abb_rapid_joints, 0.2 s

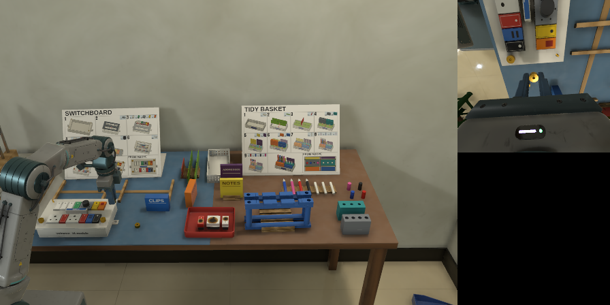R joints -62 24 15 91 -7 66 -104, 212 497 113, 1 0 -100, -5 100 -1, 19. Torso joints 320. Base. Camera 727 -670 1064, -6 84 -54, 100 6 -2
MoveAbsJ [-62.1,23.9,15.0,90.7,-7.1,66.5,-104.3], vmax, fine, tool0;
g_MoveTo 18.6;
Set_torso [319.7];
Set_base [0.0,0.0,0.0];

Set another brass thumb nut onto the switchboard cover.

MoveAbsJ [-60.6,27.9,21.4,85.8,-11.2,68.3,-128.4], vmax, fine, tool0;
g_MoveTo 0.0;
Set_base [0.1,0.0,0.0];
